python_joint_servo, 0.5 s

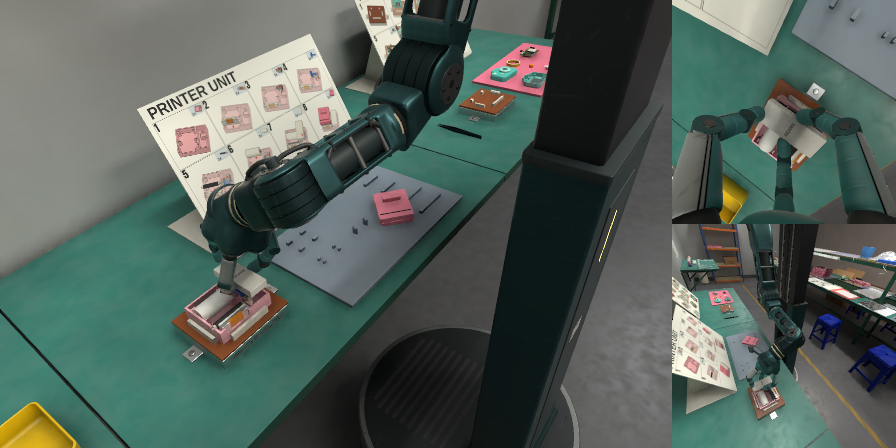R joints -88 14 73 -60 -86 -89, 241 381 84, 34 1 -94, -94 -1 -34, 41, tips 0 -34 152, 22 13 153, -23 13 153. Torso joints 811. Base. Camera -254 681 590, 54 -58 -62, -77 -64 -7
arm.servo_j([-1.529, 0.246, 1.283, -1.048, -1.497, -1.551])
arm.gripper.move(0.041)
arm.move_thumb(0.000, -0.034, 0.152)
arm.move_index(0.022, 0.013, 0.153)
arm.move_middle(-0.023, 0.013, 0.153)
torso.move(0.811)
base.move(0.000, 0.000, 0.000)

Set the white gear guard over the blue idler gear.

arm.servo_j([-1.531, 0.260, 1.226, -1.054, -1.490, -1.517])
arm.gripper.move(0.026)
arm.move_thumb(0.000, -0.035, 0.153)
arm.move_index(0.016, 0.009, 0.151)
arm.move_middle(-0.016, 0.009, 0.151)
